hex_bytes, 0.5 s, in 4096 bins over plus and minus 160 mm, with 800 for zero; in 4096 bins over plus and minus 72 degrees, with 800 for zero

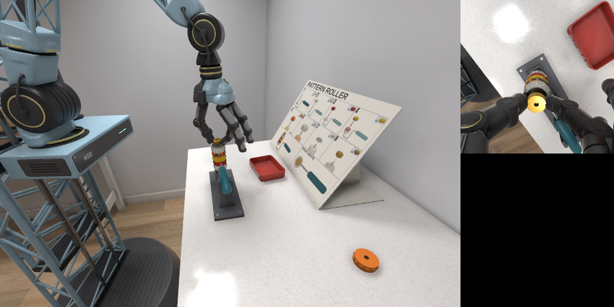R -54 251 582, 1 100 0, 91 -1 -42, 21, tips 0 -25 176, 30 95 176, 0 20 178, -30 94 177. Base. Camera 404, -3 47 88, 100 6 0

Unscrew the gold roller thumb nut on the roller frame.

8017F68098077FE2D7F52800800800800800800800800800800800800800800800
